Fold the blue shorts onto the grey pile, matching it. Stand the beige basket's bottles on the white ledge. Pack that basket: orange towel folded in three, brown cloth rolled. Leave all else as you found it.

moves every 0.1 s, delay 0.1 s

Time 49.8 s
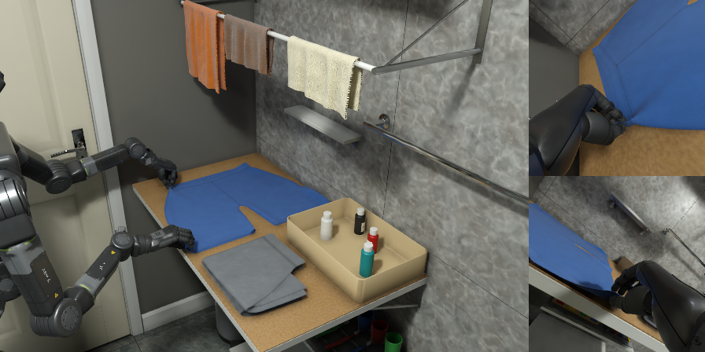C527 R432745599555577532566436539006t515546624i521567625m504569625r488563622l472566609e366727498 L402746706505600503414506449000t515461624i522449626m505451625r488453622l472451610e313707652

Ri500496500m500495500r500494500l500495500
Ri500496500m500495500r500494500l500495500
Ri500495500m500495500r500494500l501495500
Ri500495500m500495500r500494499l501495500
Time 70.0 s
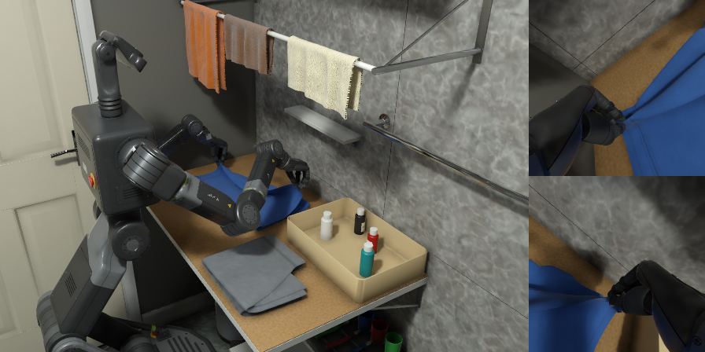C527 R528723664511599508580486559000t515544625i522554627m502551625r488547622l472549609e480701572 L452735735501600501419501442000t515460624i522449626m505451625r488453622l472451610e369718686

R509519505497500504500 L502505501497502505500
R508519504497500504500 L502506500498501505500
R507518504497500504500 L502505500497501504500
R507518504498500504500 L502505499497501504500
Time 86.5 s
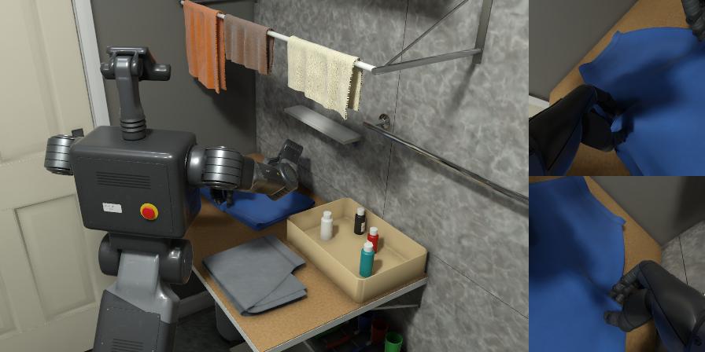C527 R506745701500600501445499584019t515519625i521554627m504552627r487551622l472550610e510689606 L462746671500600501538501407023t515468623i521433625m504428624r487443621l472441610e395691631

Rt501520496i499491496m500495497 Lt503475489i499517495m500508498l501496499
Rt503533491i498486494m501492496 Li500514496m500507499r500501500l500501500
Rt504541485i498482491m501490494 Li500515495l500502500
Rt504534486m501490495 Lt502485493i500516495m500505499r500503500l500503500
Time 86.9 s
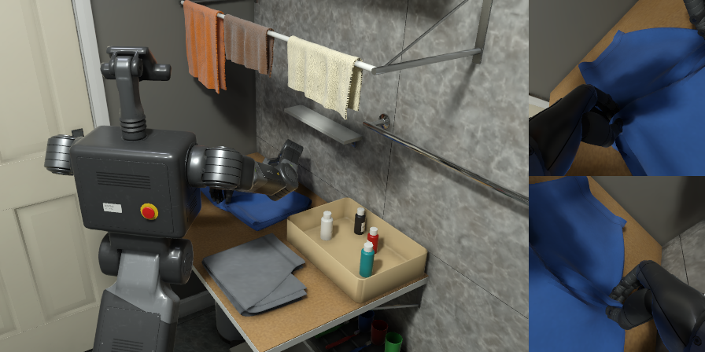C527 R506746701500600501445500584003t515530623i518548625m505548625r487547622l473548610e510689606 L462746671500600501538501408001t517453619i521438624m504436623r487437621l472435609e394691631

Rt504532487i500482491m500490495 Lt502484493m500505499r500503500l500503500
Ri499481491m499489495 Lt502483492i499516495l500503500
Rt503532487 Li499517494r500502500
Lt502482491i499518494m501505499r500502500l500502500
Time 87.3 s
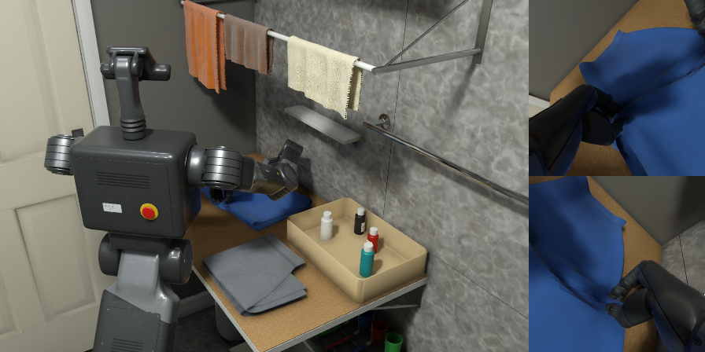C527 R506745701500600501445499584002t517531624i521547625m508548625r487546622l473548610e510689606 L462746671500600501538501408000t517452620i521438625m504438623r487440621l472438609e394691631

Rt503533486
Rm497490495 Li499519493r500502500l500502500
Lt502481490m500505498
Li498520493r500502500
hold
Ll500501500
Lt502480489m500504498
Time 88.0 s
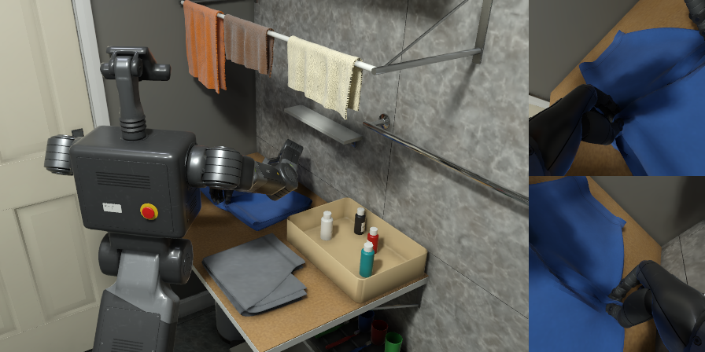C527 R506745701500600501445499584001t516531624i521547625m508547625r487546622l473548610e510689606 L462746671500600501538501408000t517452620i520439626m504441623r487443621l472441609e395691631

Li500520492
Lr500501500l501501500
Lm500504499
hold
L499503498
Lt502479489i499521492
hold
hold
Lm501504498r500501500l500501500
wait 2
R499499496500500501500 L498498497
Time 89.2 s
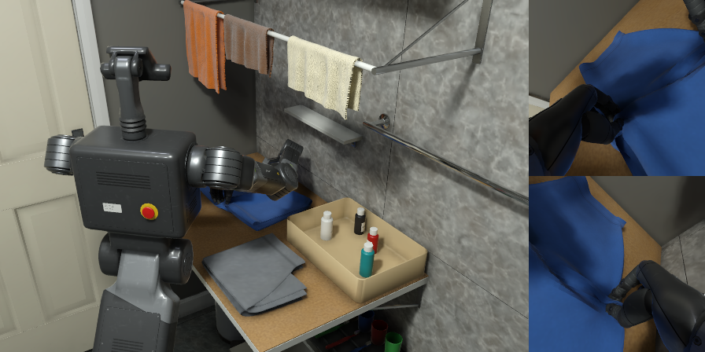C527 R506745701500600501445499584001t516531624i521547625m508547625r487546622l473548610e510689606 L462746671500600501538501407000t517452621i520438626m504441623r487444621l473443609e394691631

R498494496 L497493496500501501500e497495505
R498490495501500502500t503533486 L496489496501501501500m500505498e496492507
R497486495 L496485497502501501500e496490508
R496484495502501502500 L495483496502501501500e496488509
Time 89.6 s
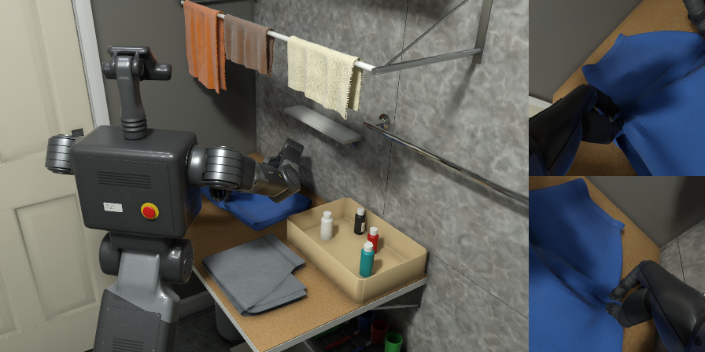C527 R506743700498600502445498583001t517532624i521547625m508547626r487546622l473548610e511690605 L462743670499600502537502407000t517452621i520439626m504441623r487445621l473443609e393690632

R495482496503501502500 L495482496502501501500t502479488e496486511
R495481495503501502500 L494481495502501501500e496487510
R494481495503501502500 L494481495503502501500e496486510
R494479494503502502500 L493479494504502502500e496484510
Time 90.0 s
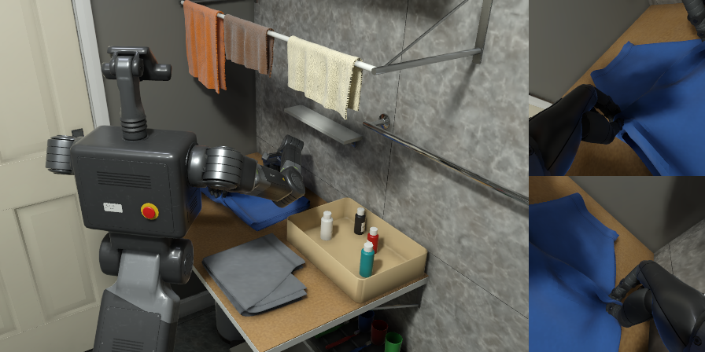C527 R504736698496600506446493584001t516532624i521547625m508547626r487546622l473548610e515692601 L460736669497600506535506407000t517452621i520439626m504442624r487445621l473443609e391685636

R493480493503502502500 L493480493504502502500i500522491e496486508
R494479492504502502500 L492480493503502501500
R493480492504502502500 L492480493503501501500
R494482491503501502500 L492482493503501501500r500501500
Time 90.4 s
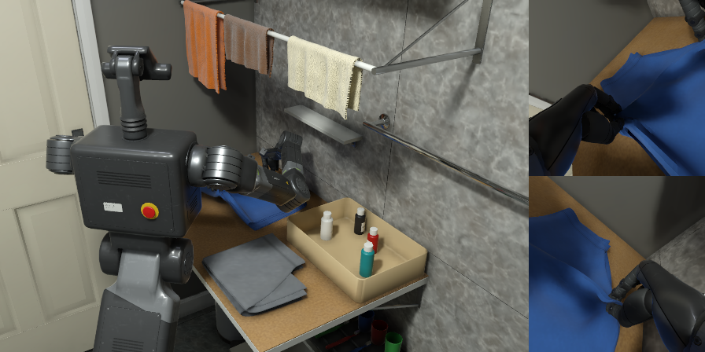C527 R502727696493599512449486585000t516532624i521547625m508547626r487546622l473548610e519694594 L457727666496599512532513406000t519452621i524439626m504443623r487445621l473443609e388679640

R493483492503501502500 L493483494503502501500t501478488
R494485492503501502500 L493485494503502501500
R494486493502501502500 L493486494503501501500
R495487493502501501500 L494487494502501501500l500501500
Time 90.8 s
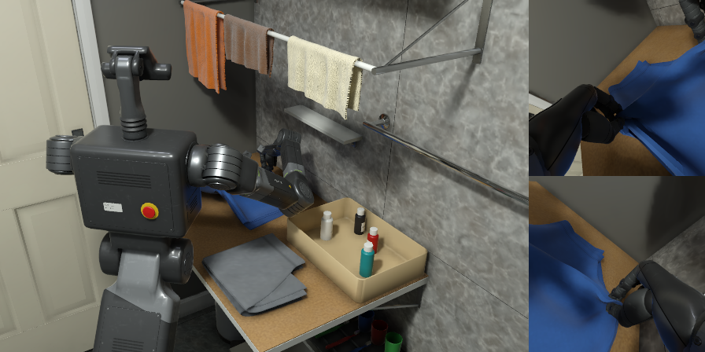C527 R499722693491598515451482585000t516532624i521547625m508547626r487546622l473548610e521695591 L455722664495599516530517406000t519452621i524439626m504443623r487446621l473443609e386677642

R495488494502501501500 L494488495502501501500
R496492495
L498497498
hold
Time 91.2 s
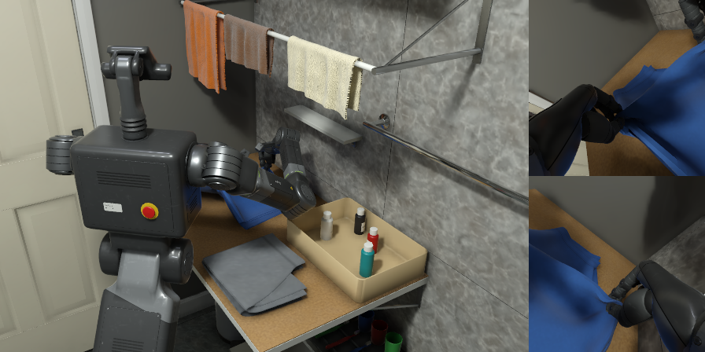C527 R498718691489598517452480585000t516532624i521547625m508547626r487546622l473548610e522696589 L453718663494598518529519406000t519452621i524439626m504443623r487446621l473444609e385676643

hold
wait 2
R498490497502502501500 L495491499502501500500e498491504
R497482495503504501500 L492483499504503501500e495481509
R496478493504504501500 L490478500505503501500e493475511
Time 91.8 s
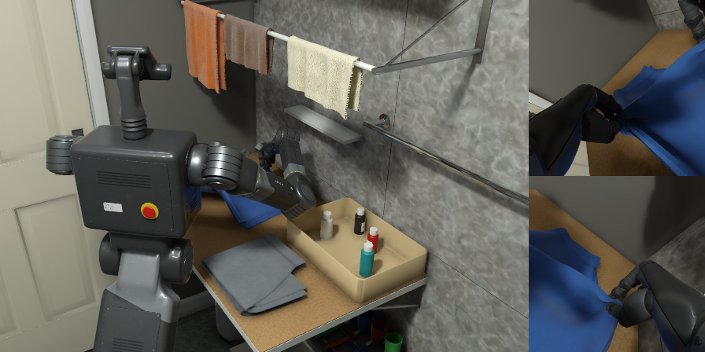C527 R498716691489598519454478586000t516532624i521547625m508547626r487546622l473548610e523696588 L452716663494598520528521406000t519452621i524439626m504443623r487446621l473444609e384672644

R495478493504504501500 L490478500504504501500e493474510
R496477493504505502500 L489477501504504501500e491473509
R495477492505505502500 L489477501505504501500e492476507
R494477492505505502500 L489477501505504501500e492477506
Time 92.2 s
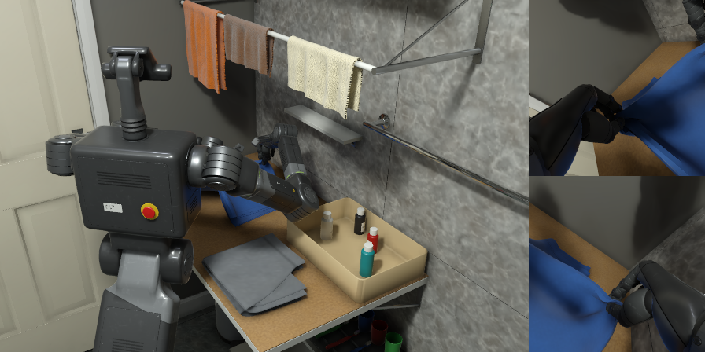C527 R496707688488596525460472587000t516532624i521547625m508547626r487546622l473548610e525697584 L448707664493596527522528407000t519451621i524439626m504443623r487446621l473444609e381662648

R494476491505505502500 L489477501505504501500e490477506
R494476490505505502500 L488477502505504501500e490477505
R493476490505505502500 L488476503506504501500e487478505
R492476490505506502500 L488476503506505501500e487475504
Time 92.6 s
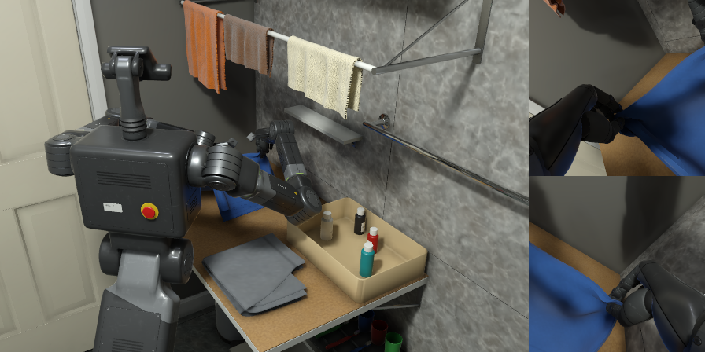C527 R495699686488594532466465588000t516532624i521547625m508547626r487546622l473548610e526697582 L445699665494594533517534408000t519451621i524438626m504443623r487446621l473444609e377655650

R492477489505507501500t503533486 L488477504506506501500e486471503
R491478488505509501500 L487478504505508500500e482472502
R491478488505510500500 L487478505505510499500
R490479488505511500500 L487479506504511499500
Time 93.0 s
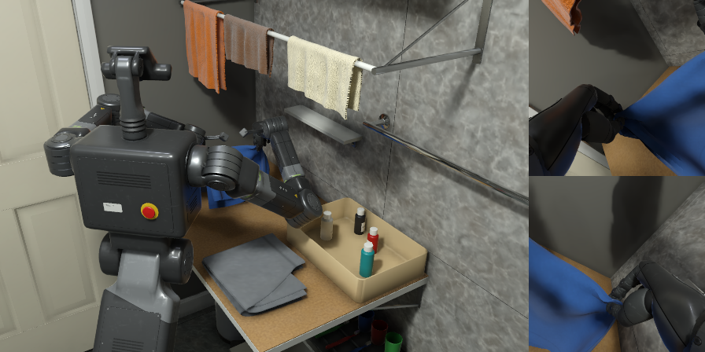C527 R492690682489591540476458588000t516532624i521548625m508548626r487546622l473548610e526699580 L440690667496591542508542410000t519451621i524438626m504443623r487446621l473444609e371644651

R489479488504511500500 L487479506504511500500
R489480488504511500500 L488480506504511499500
R490481488504511500500 L489481506505511499500
R490483488504510500500 L489482507504510499500
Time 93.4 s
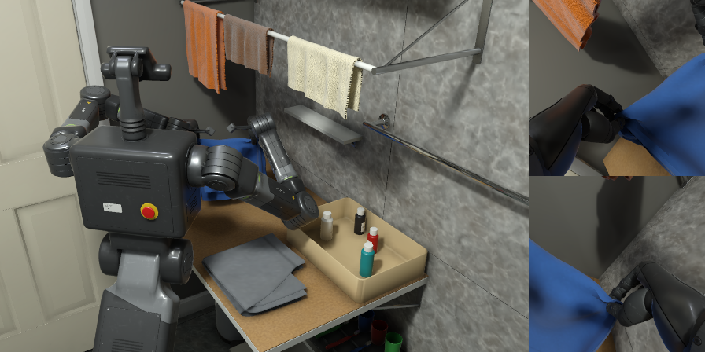C527 R488682677496588547490453588000t516532624i521548625m508548626r487546622l473548610e523701581 L436682670504588547495547412000t519451621i524438626m504443623r487446621l473444609e359638651

R490484488504510500500 L489484507504510499500
R490485489504509500500 L489485507504509499500
R490486489503509500500 L490486507504509500500
R490487489503508500500 L491488507503508500500
